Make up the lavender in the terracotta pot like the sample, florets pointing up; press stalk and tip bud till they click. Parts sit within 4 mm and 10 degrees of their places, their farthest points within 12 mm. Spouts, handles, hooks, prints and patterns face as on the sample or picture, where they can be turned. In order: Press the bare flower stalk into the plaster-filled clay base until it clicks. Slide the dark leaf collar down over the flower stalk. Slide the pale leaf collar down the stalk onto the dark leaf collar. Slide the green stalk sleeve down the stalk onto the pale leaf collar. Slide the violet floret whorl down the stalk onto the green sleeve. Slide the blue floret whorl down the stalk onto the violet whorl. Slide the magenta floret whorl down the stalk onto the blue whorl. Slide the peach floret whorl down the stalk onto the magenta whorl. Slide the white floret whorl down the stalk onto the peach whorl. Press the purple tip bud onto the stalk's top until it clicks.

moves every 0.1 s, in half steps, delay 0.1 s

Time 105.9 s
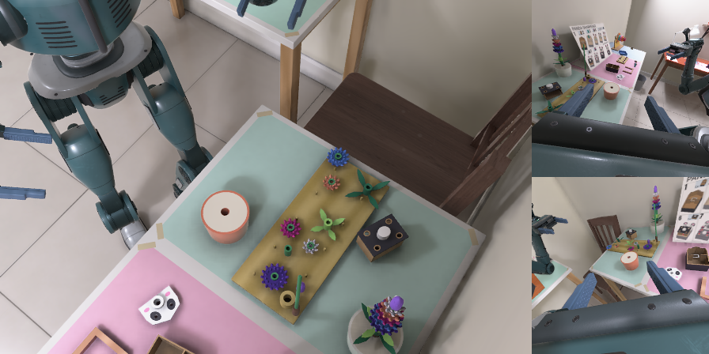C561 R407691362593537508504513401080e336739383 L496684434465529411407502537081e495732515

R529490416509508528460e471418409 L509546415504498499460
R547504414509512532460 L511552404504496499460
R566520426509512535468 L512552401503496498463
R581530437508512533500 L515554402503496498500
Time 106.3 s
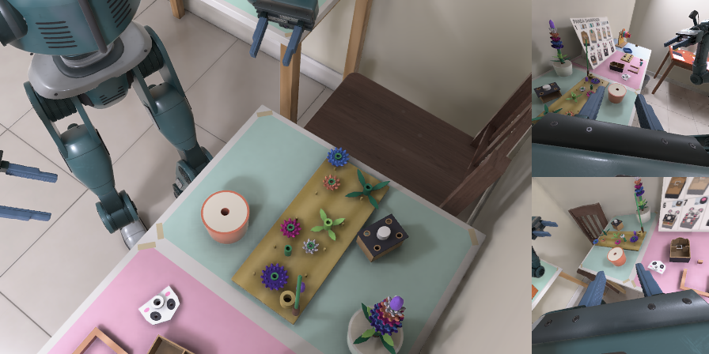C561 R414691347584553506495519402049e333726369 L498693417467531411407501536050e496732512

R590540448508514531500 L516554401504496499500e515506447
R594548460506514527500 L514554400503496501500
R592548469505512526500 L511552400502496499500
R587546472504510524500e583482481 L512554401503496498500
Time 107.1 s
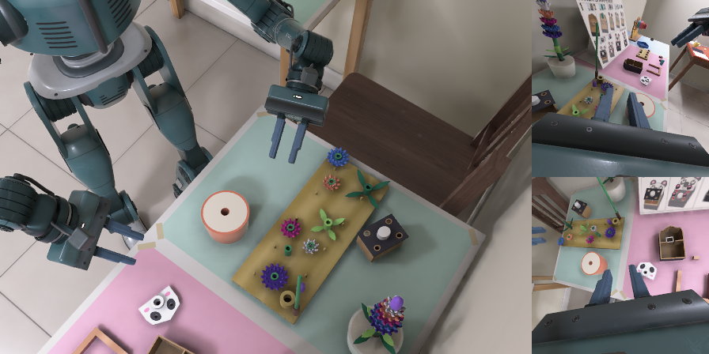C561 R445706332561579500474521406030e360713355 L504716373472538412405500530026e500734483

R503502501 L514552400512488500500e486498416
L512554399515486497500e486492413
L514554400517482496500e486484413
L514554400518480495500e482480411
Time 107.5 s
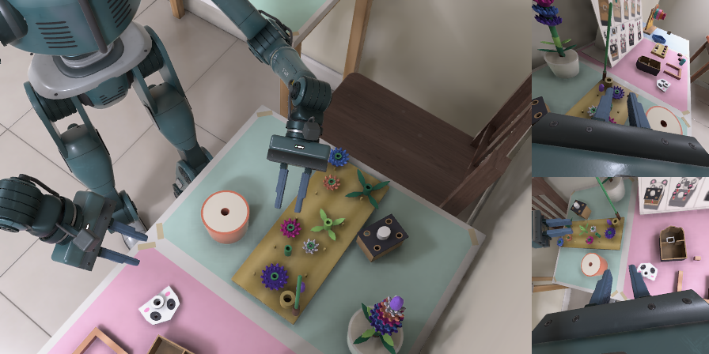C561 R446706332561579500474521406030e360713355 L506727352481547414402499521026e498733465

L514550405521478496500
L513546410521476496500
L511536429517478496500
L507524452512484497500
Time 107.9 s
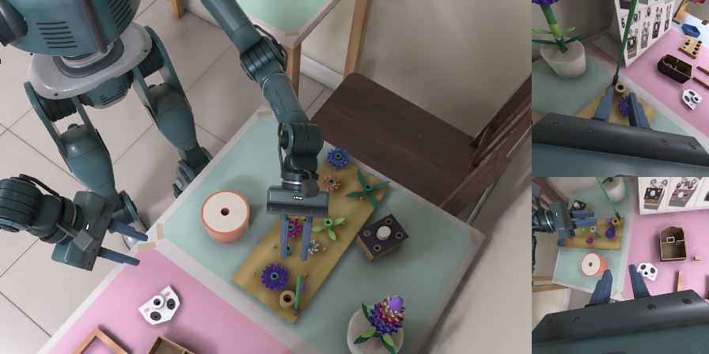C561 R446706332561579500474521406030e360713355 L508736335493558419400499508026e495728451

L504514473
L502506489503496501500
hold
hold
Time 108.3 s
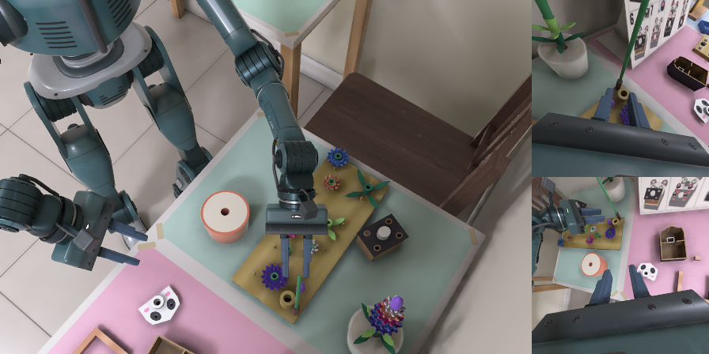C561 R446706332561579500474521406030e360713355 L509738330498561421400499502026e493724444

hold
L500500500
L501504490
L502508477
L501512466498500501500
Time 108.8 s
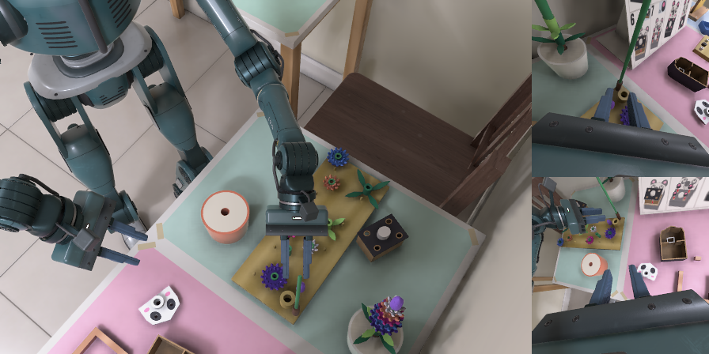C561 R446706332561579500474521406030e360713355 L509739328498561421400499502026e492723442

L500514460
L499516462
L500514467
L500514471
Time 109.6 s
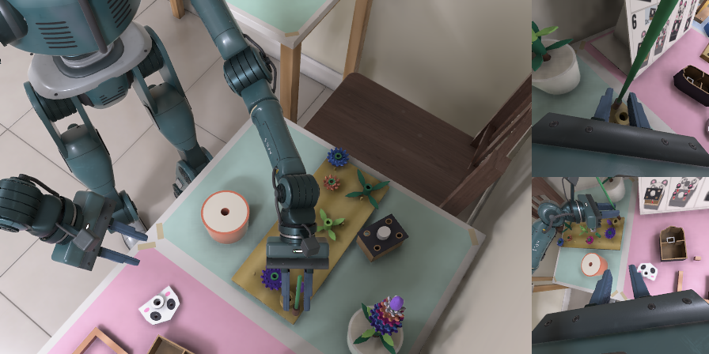C561 R446706332561579500474521406030e360713355 L509745315498561421400499502026e487713430

hold
hold
hold
L500500500500500500474
hold
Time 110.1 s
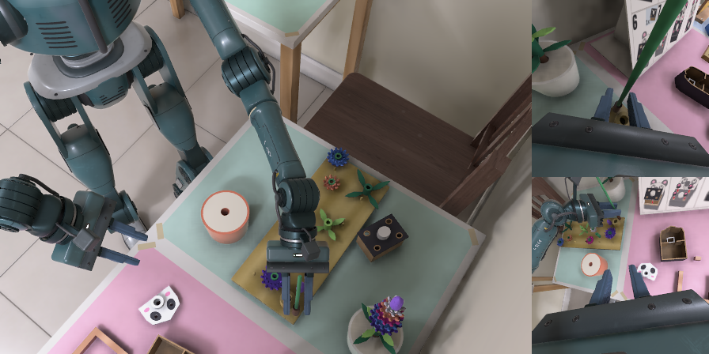C561 R446706332561579500474521406030e360713355 L509745314498561421400499502026e487713430

hold
hold
hold
hold
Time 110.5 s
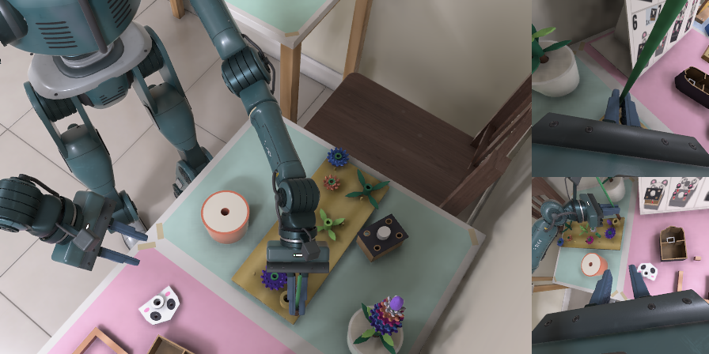C561 R446706332561579500474521406030e360713355 L509745314498561421400499502006e487713430

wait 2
L500498500
L500486500
L500470500
L500450500
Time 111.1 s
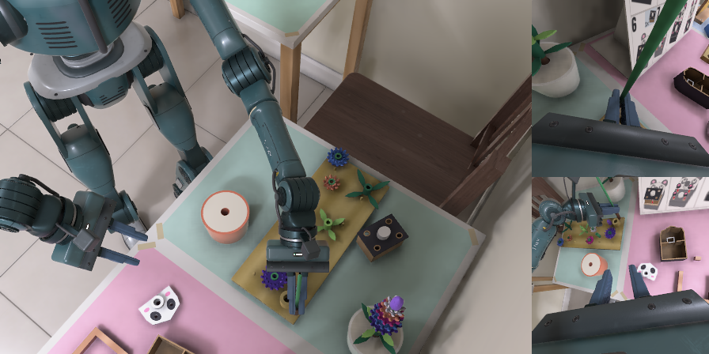C561 R446706332561579500474521406030e360713355 L509742314498561420400499502006e488712430

L498438504
L490432514e510502508
L478434529500502500500e510518519
L461448554500504500500e512542540
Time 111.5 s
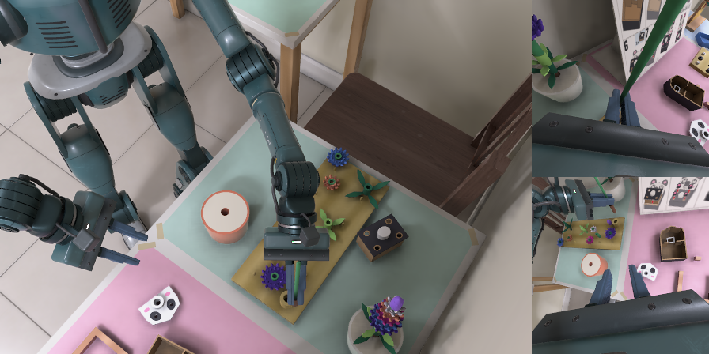C561 R446706332561579501474521406030e360713355 L508730316498561421400499502006e489712431

L445464577
L434474589501504502500
L429478592501506502500
L429486592501508502500
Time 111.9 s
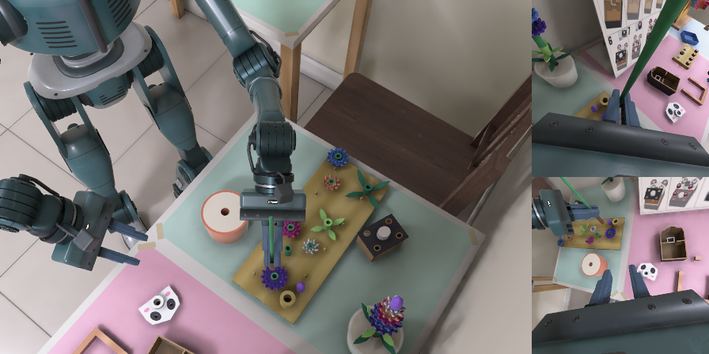C561 R446706332562579501474521406030e360713355 L496722333496561421400499505006e492722441

L430496594e496548560
L431510591501506502500e489548560
L436522585501506502500e486546562
L446530571
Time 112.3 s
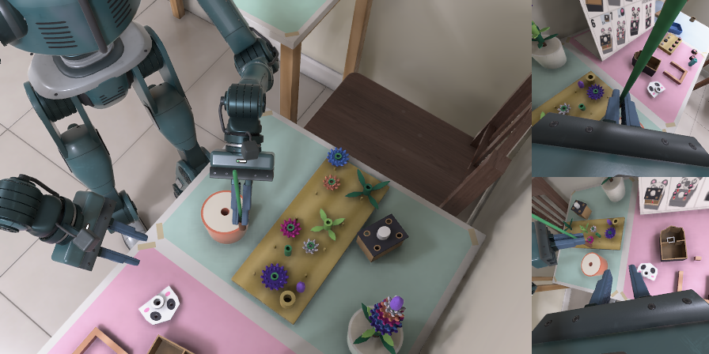C561 R446706332561579501474521406030e360713355 L481723354492561421400499509006e491735457

L459532553502504499500
L473528535
L483520521
L492510510
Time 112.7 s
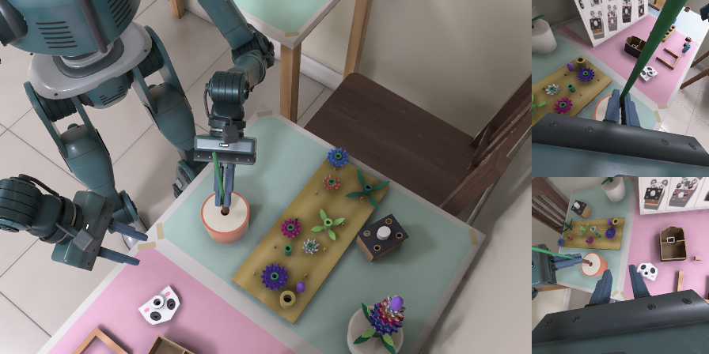C561 R446706332561579500474521406030e360713355 L474728362491561421401499511006e489739465

hold
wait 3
L502504499
L502508499
L500514500
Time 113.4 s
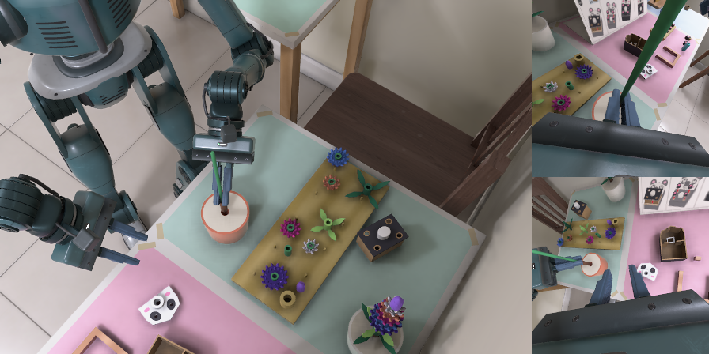C561 R446706332561579500474521406030e360713355 L474729363491561421401499511006e489739466

L500516500
L500520500
L501524502
L501528502
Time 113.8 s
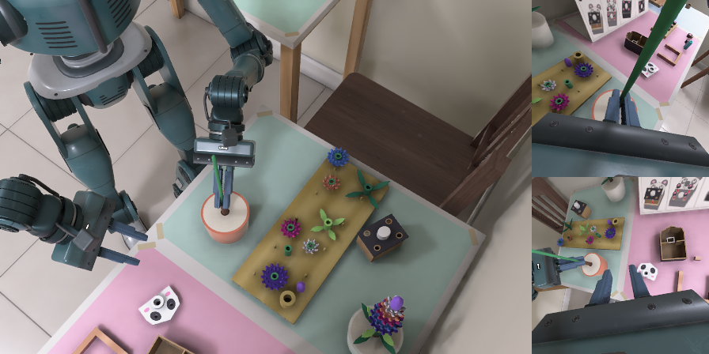C561 R446706332561579500474521406030e360713355 L474732363491561421401499511006e488740468

L500532500
L499528498
L499522498
L499518498
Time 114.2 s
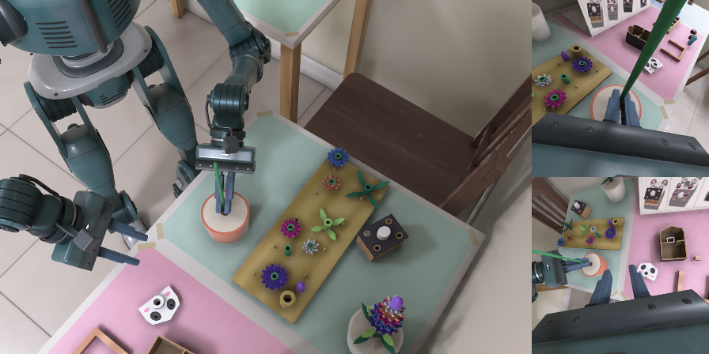C561 R446706332561579500474521406030e360713355 L474738363491561421401499511006e487742471

L500524500
L499532498
L499538498503500501500
hold
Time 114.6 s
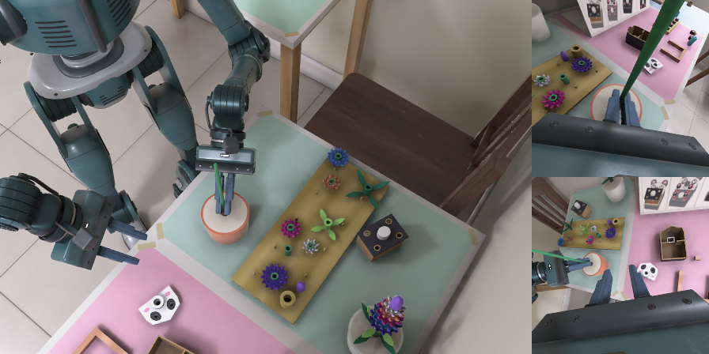C561 R445706333562579500474521406030e360713355 L474738363491559420401499511006e487742472

hold
L500532500
L500526500
L500514500
L499504503
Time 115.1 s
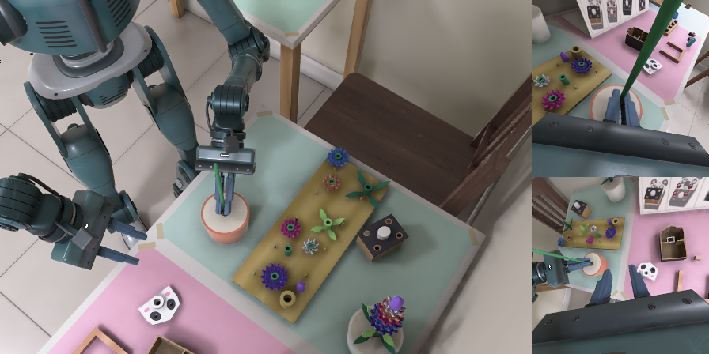C561 R445706333562579500474521406030e360713355 L474738362491559420401499511006e487742472

L499498503
L499492503e498498489
L500490500
hold
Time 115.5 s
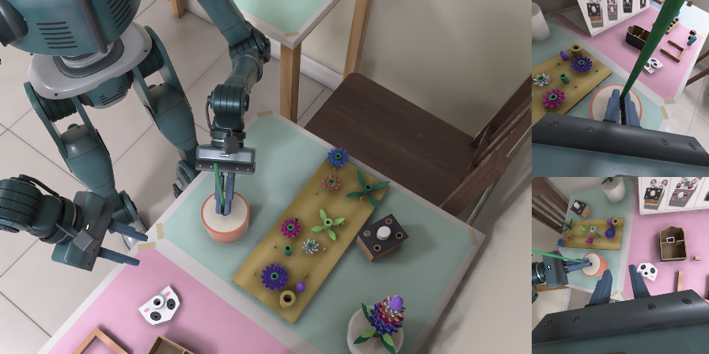C561 R446706332561579500474521406030e360713355 L474738363491561421401499511006e487742471

hold
hold
hold
hold
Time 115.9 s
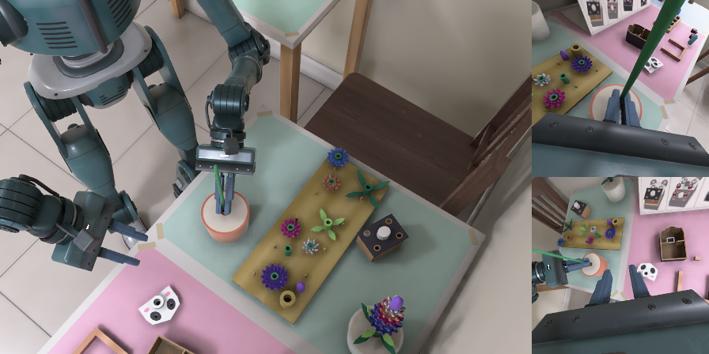C561 R446706332561579500474521406030e360713355 L474737363491562422401499511006e486742470

hold
L499498503
L499502503500500500516
hold
hold
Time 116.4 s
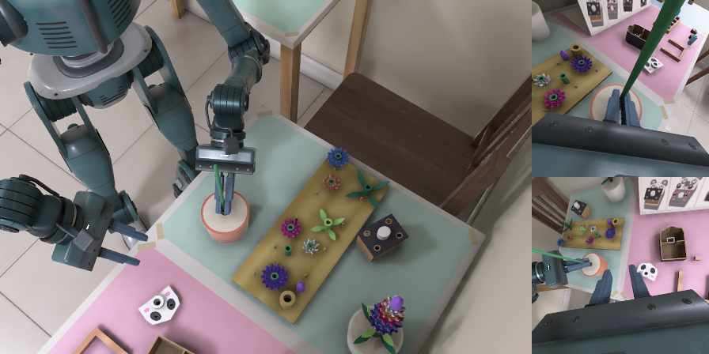C561 R446706332561579500474521406030e360713355 L474737363491561421401499511010e486742470

hold
L501504502
L502496513
L504484528
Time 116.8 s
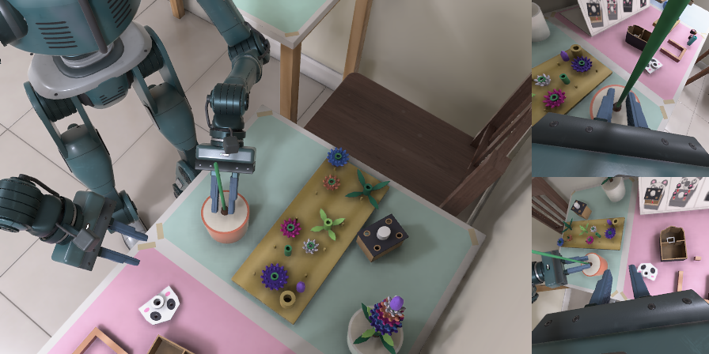C561 R446706332561579500474521406030e360713355 L474737363491561422401499511022e487742471

L514470551
L527460563
L561466553503502501500
L593478532504504499508
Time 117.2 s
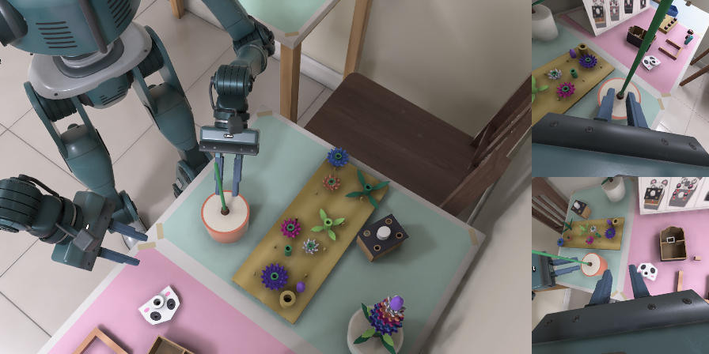C561 R446706332562579500474521406030e360713355 L479731374491561422401499511022e493740479

L613492519504504499500e546468527
L616500517503504501500e538472528
L615508518502504499500e534472526
L615514518503504498500e533472521
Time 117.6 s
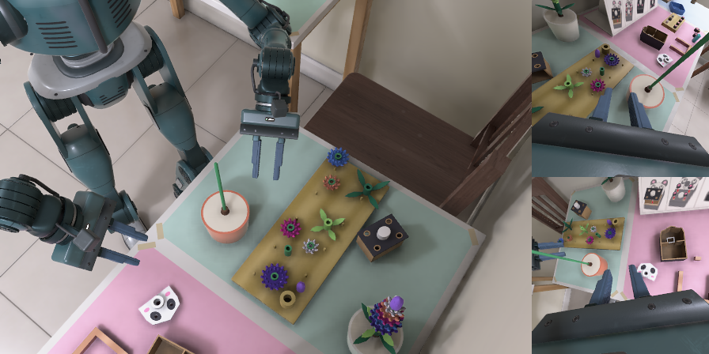C561 R446706332562579500474521406030e360713355 L498729378489563424401498514030e500735483

L612520518504504499500e528476513
L610524519
L610528519502502499500
L610530519503504498500
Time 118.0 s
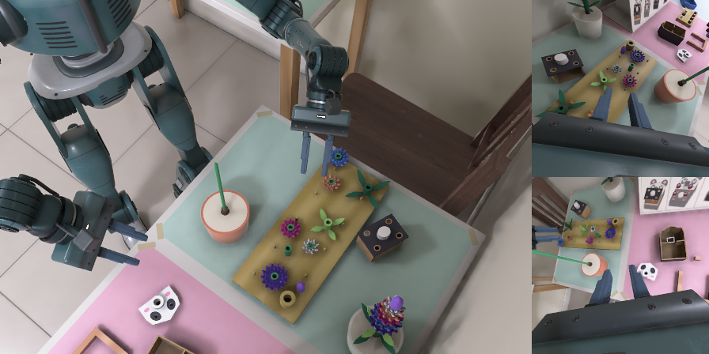C561 R446706332561579500474521406030e360713355 L522733381487565425401499516030e506729486

L606528516
L595526514504502499500
L571520511
L546514508502502499500
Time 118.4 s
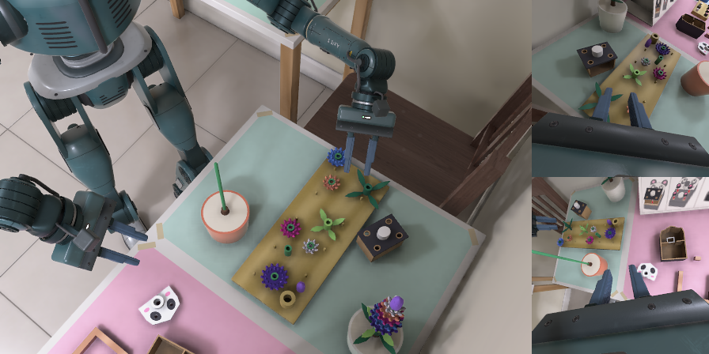C561 R446706332561579500474521406030e360713355 L544739384485566427402499519030e511724484

L519508504
L506502501
hold
L500500500
hold
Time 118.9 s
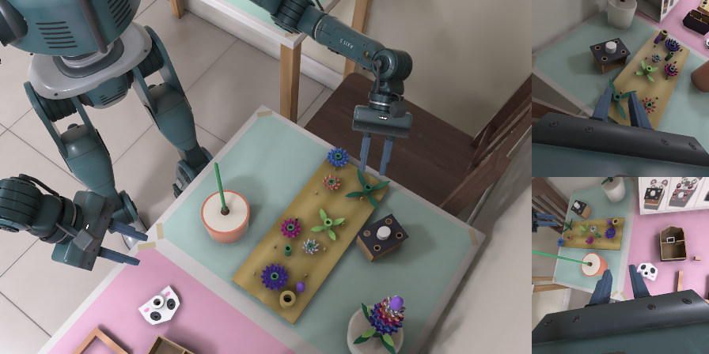C561 R446706332561579500474521406030e360713355 L550741385485567427402499520030e512722482

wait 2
L499514496
L499528491e490512488
L497544488
L496550486
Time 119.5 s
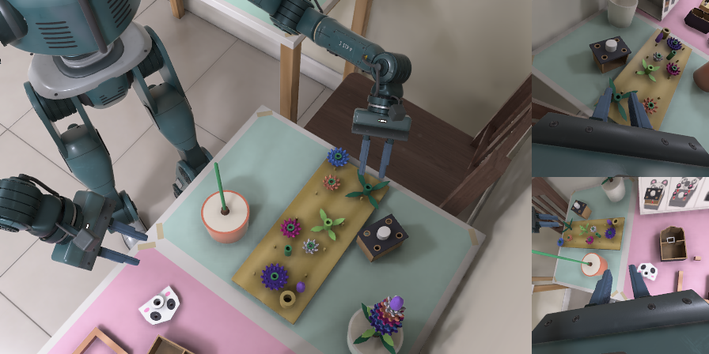C561 R446706332561579500474521406030e360713355 L550744384485567427402499520030e511723480

L497546488
L499530491
L499514496
hold
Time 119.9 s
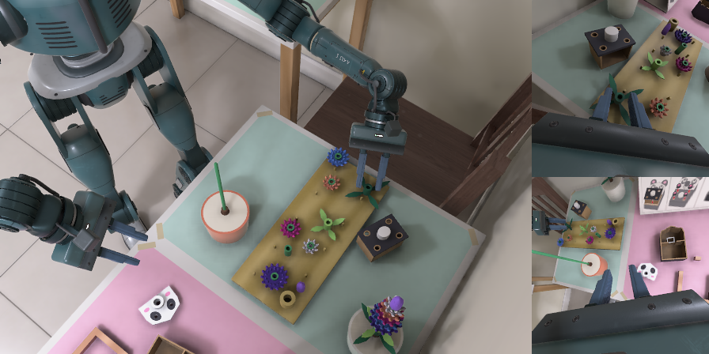C561 R446706332561579500474521406030e360713355 L549752382485567427402499520030e509725479

hold
L500500500
L500500500500500500484
hold
hold
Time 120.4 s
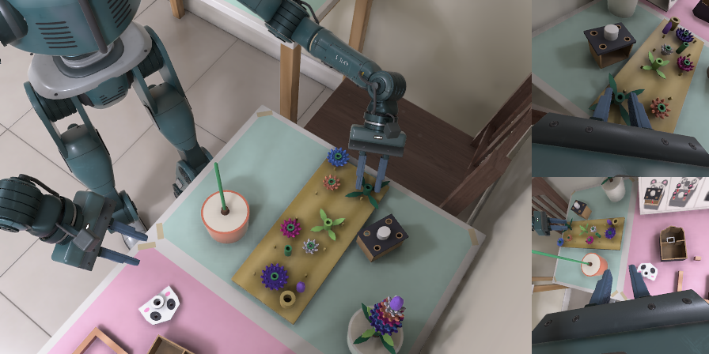C561 R446706332561579500474521406030e360713355 L549753382485567427402499520024e509725479

hold
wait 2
L500498500
L500486500
L500468500
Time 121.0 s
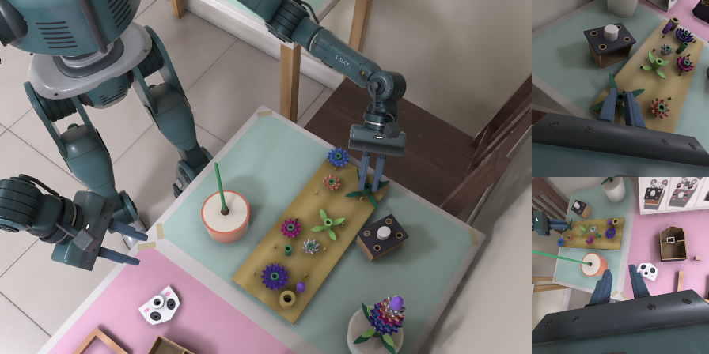C561 R446706332561579500474521406030e360713355 L549752382485567427402499520016e509725479

L494448499
L485432495
L460422490500498500500
L438420486500496500500e499500506
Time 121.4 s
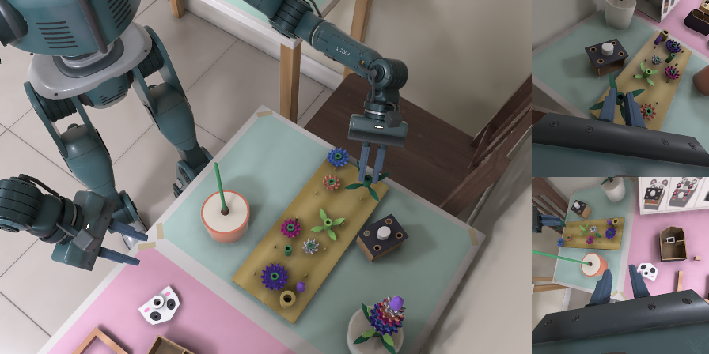C561 R446706332561579500474521406030e360713355 L547741381485567427402499519016e511723479

L421422482500496500500e496504498
L418422480500496500500e499500491
L415422479500496500500e501496483
L416422481499496503500
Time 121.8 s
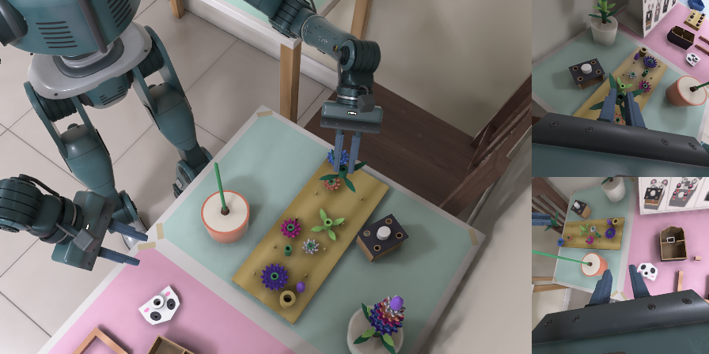C561 R446706332561579500474521406030e360713355 L531724378488567427401500516016e511723479

L416422481499496503500
L418422480500494500500
L415424479
L412428479500496500500
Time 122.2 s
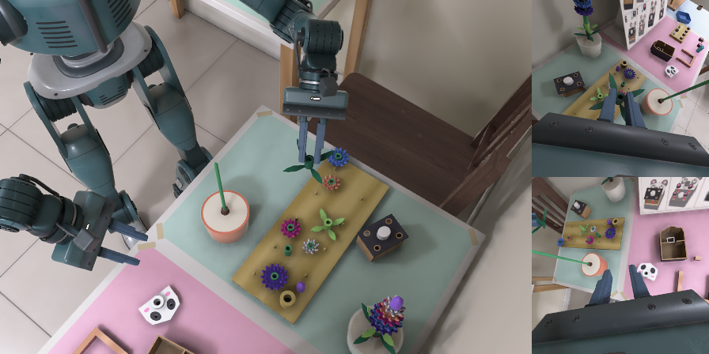C561 R446706332561579500474521406030e360713355 L513708374491567427401500512016e512720473

L409432478501496502500e491480432
L405438479501494502500
L404448477500494500500
L404456477500494500500
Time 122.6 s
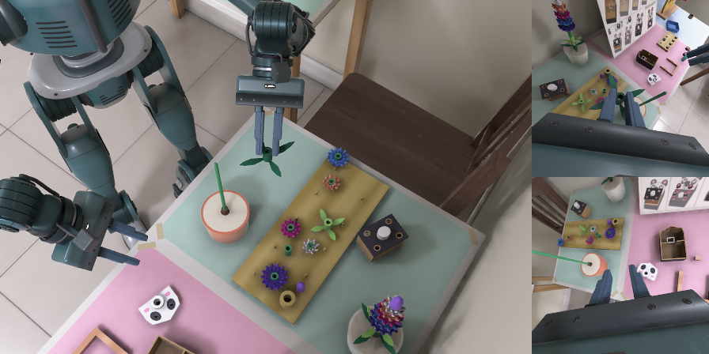C561 R446706332561579500474521406030e360713355 L494694370493568427400499509016e510715459

L415470479498496501500
L430482484498498501500e492474462
L450492490500498500500e500478478
L471496493500498500500e498486487
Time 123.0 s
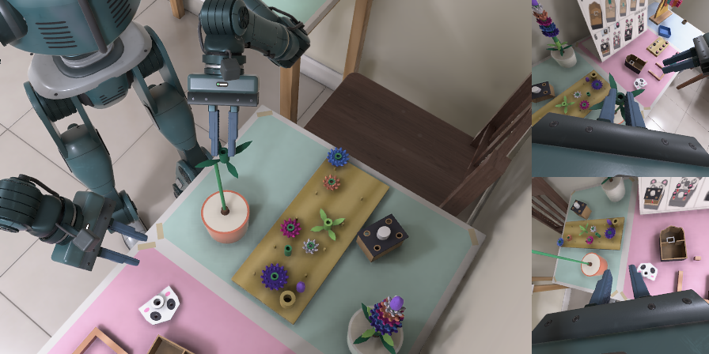C561 R446706332561579500474521406030e360713355 L476689366495567426400499506016e507709446

L486500497
hold
hold
hold
hold
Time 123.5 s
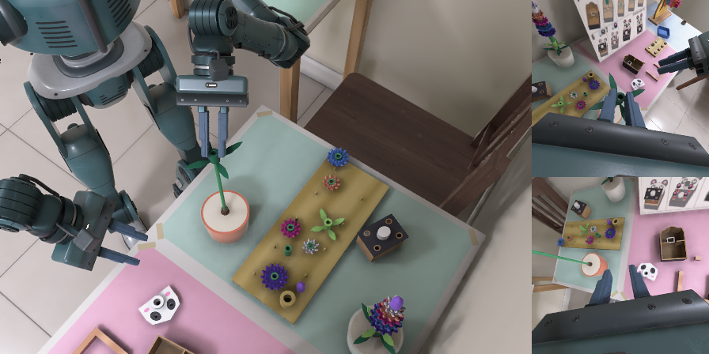C561 R446706332561579500474521406030e360713355 L475689366495567426400499505016e507708446

L499504498
L499508498
L500514500
L500518500
L500526500
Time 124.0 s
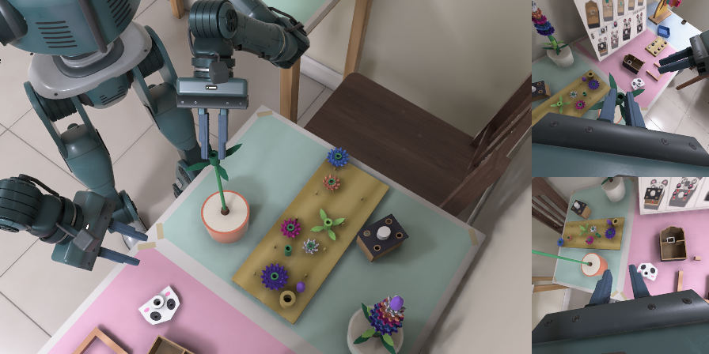C561 R446706332561579500474521406030e360713355 L474690366495568426400499505016e507709446

L500536500
L500552500
L500564500
L500572500
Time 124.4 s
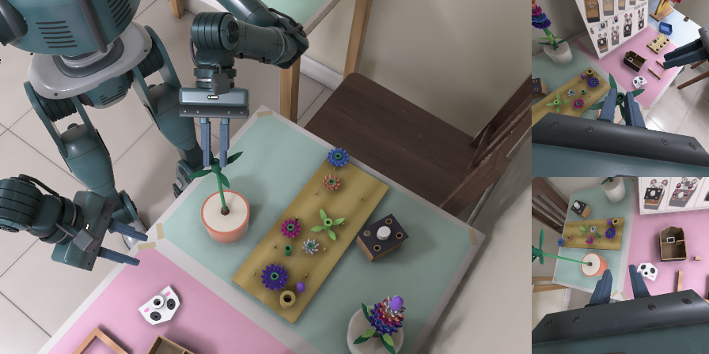C561 R446706332561579500474521406030e360713355 L474699365495567426400499505016e506716452

L500574500
L500574500
L500574500
L501572502e485536536
